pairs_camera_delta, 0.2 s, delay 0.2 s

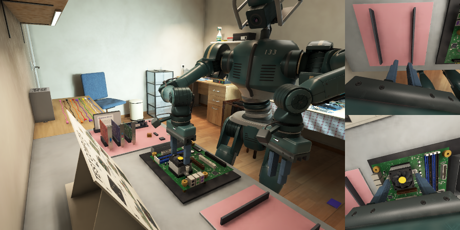R 26 141 694, 0 95 31, -53 -26 81, 68. L 277 160 527, 0 95 31, -29 -29 91, 24. Base. Camera 443, 1 -95 -31

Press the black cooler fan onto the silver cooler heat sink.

R: position x=+0 y=-5 z=+0 rotation rx=-0.3 ry=-0.2 rz=+0.6 | L: position x=+0 y=+0 z=+0
